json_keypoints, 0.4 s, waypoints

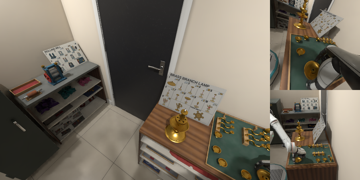R 533 -328 808, -13 12 -98, 63 78 2, 57, tips 22 10 177, 22 116 178, 9 62 105, -14 57 94, -31 55 85. Base. Camera 13 199 1591, 63 40 -66, 53 -85 0
{"arm": {"points": [548.1, -342.8, 926.4, 509.0, -357.8, 807.6, 557.2, -298.0, 809.0], "thumb": [21.7, 10.5, 176.8], "index": [21.6, 115.6, 177.7], "middle": [9.0, 61.7, 105.2], "ring": [-13.8, 57.0, 93.9], "little": [-30.6, 55.2, 84.7]}, "base": [0.0, 0.0, 0.000]}

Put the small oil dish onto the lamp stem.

{"arm": {"points": [547.9, -342.7, 926.6, 514.8, -351.1, 807.9, 551.3, -305.1, 808.9], "thumb": [21.7, 25.5, 175.7], "index": [22.5, 103.3, 176.7], "middle": [9.0, 61.7, 100.2], "ring": [-13.7, 57.0, 89.9], "little": [-29.6, 56.2, 80.8]}}
